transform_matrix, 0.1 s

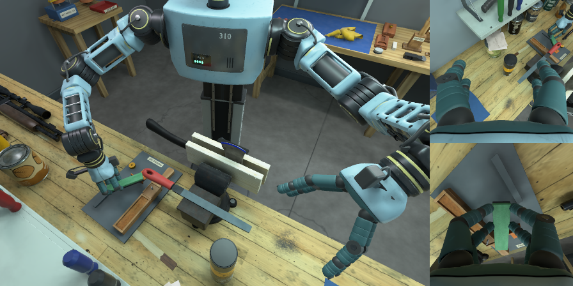R 481 -270 72, 3 8 -100, -81 -59 -7, 24, tips 19 -19 130, 19 20 130, -19 20 131, -19 -20 130. L 623 263 388, 36 -65 -67, -87 -49 0, 112, tips 19 66 131, 19 -66 131, -19 -66 131, -19 66 131. Base. Camera 782 142 753, -62 -13 -77, -20 98 0
right matrix: 0.590 -0.807 0.028 0.481 -0.806 -0.586 0.076 -0.270 -0.045 -0.067 -0.997 0.072; gripper: 0.024; thumb: 0.019 -0.019 0.130; index: 0.019 0.020 0.130; middle: -0.019 0.020 0.131; ring: -0.019 -0.020 0.130
left matrix: 0.332 -0.870 0.365 0.623 -0.582 -0.493 -0.647 0.263 0.742 0.002 -0.670 0.388; gripper: 0.112; thumb: 0.019 0.066 0.131; index: 0.019 -0.066 0.131; middle: -0.019 -0.066 0.131; ring: -0.019 0.066 0.131
base: 0.000 0.000 0.000

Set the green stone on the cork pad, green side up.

right matrix: 0.745 -0.666 0.035 0.513 -0.666 -0.740 0.093 -0.251 -0.036 -0.092 -0.995 0.074; gripper: 0.009; thumb: 0.019 -0.001 0.122; index: 0.019 -0.010 0.116; middle: -0.019 -0.011 0.115; ring: -0.019 0.010 0.116
left matrix: 0.331 -0.870 0.365 0.623 -0.581 -0.493 -0.648 0.263 0.744 0.003 -0.669 0.388
